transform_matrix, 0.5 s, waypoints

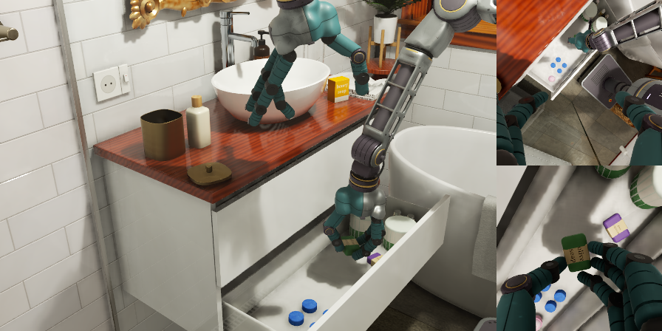R 673 28 134, 12 -6 -99, -79 -62 -6, 49, tips 0 -40 231, 37 29 234, 0 37 234, -37 7 232. L 641 287 699, -12 -27 -96, -70 -66 27, 148, tips 0 95 232, 37 -164 206, 0 -81 234, -37 -165 206. Camera -1 1294 1104, 59 -68 -44, -76 -65 -3
right matrix: 0.607 -0.786 0.119 0.673 -0.785 -0.616 -0.062 0.028 0.122 -0.055 -0.991 0.134; gripper: 0.049; thumb: 0.000 -0.040 0.231; index: 0.037 0.029 0.234; middle: 0.000 0.037 0.234; ring: -0.037 0.007 0.232
left matrix: 0.708 -0.697 -0.117 0.641 -0.698 -0.663 -0.272 0.287 0.113 0.274 -0.955 0.699; gripper: 0.148; thumb: 0.000 0.095 0.232; index: 0.037 -0.164 0.206; middle: 0.000 -0.081 0.234; ring: -0.037 -0.165 0.206

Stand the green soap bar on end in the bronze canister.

right matrix: 0.835 -0.510 0.208 0.676 -0.522 -0.853 0.004 0.050 0.176 -0.112 -0.978 0.191; gripper: 0.034; thumb: 0.000 -0.030 0.229; index: 0.037 0.024 0.233; middle: 0.000 0.030 0.233
left matrix: 0.707 -0.699 -0.104 0.635 -0.697 -0.665 -0.268 0.291 0.118 0.262 -0.958 0.689; gripper: 0.108; thumb: 0.000 0.077 0.232; middle: 0.000 -0.057 0.234; ring: -0.037 -0.164 0.206
